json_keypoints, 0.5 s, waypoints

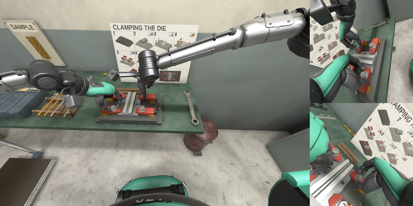R 497 9 84, 0 -1 -100, 99 12 -1, 26, tips 15 27 125, 24 67 126, 7 68 126, -10 40 63, -22 39 57. L 428 141 83, 0 1 -100, -60 80 0, 23, tips 14 -29 124, 23 -67 125, 6 -66 125, -10 -43 56, -22 -41 51. Base. Camera 143 -8 427, 64 -7 -76, -9 -100 1
{"right": {"points": [497.1, 10.0, 204.1, 473.9, 6.0, 84.3, 519.2, 11.6, 84.0], "thumb": [14.7, 26.7, 124.8], "index": [23.7, 66.7, 125.8], "middle": [6.6, 68.0, 125.8], "ring": [-9.8, 40.3, 62.8], "little": [-21.8, 39.5, 56.7]}, "left": {"points": [427.9, 139.8, 202.9, 415.3, 157.7, 82.9, 441.1, 123.7, 82.8], "thumb": [14.3, -28.6, 124.0], "index": [23.4, -66.8, 125.1], "middle": [6.1, -65.9, 124.8], "ring": [-10.2, -43.1, 56.0], "little": [-21.9, -41.4, 50.8]}, "base": [0.0, 0.0, 0.000]}

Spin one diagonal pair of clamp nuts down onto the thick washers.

{"right": {"points": [497.3, 7.4, 204.0, 483.5, -11.9, 84.1, 511.4, 26.2, 84.0], "thumb": [14.9, 25.9, 124.7], "index": [23.7, 67.8, 125.8], "middle": [6.6, 68.6, 125.8], "ring": [-9.8, 40.3, 65.6], "little": [-21.2, 38.9, 59.9]}, "left": {"points": [427.9, 139.5, 203.4, 404.8, 143.2, 83.5, 450.6, 136.4, 83.3], "thumb": [15.3, -25.9, 123.9], "index": [23.4, -67.4, 125.1], "middle": [6.1, -66.6, 124.9], "ring": [-10.2, -39.7, 63.8], "little": [-21.6, -39.7, 56.4]}, "base": [0.0, 0.1, 0.000]}
